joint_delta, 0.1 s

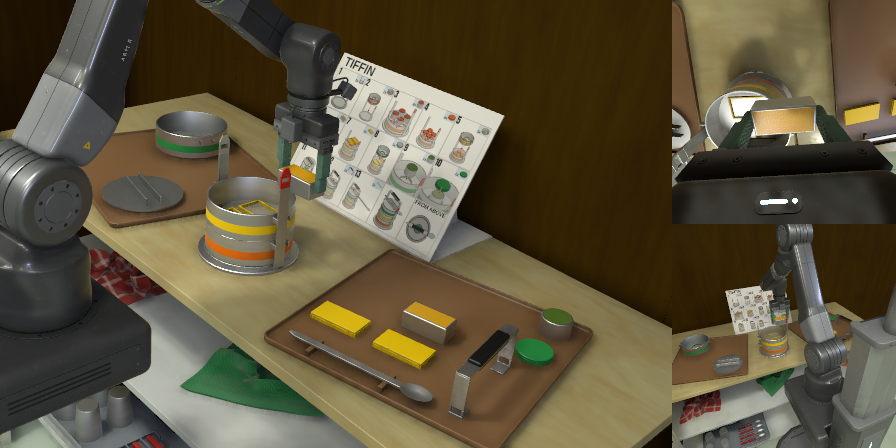R joints -7 36 88 0 55 5, 550 -10 921, 0 -1 -100, 3 -100 1, 79. Torso joints 434. Base. Camera -431 -1011 1552, 65 60 -46, 71 -69 10

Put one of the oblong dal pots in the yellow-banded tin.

R448491518503492568486 B500500500
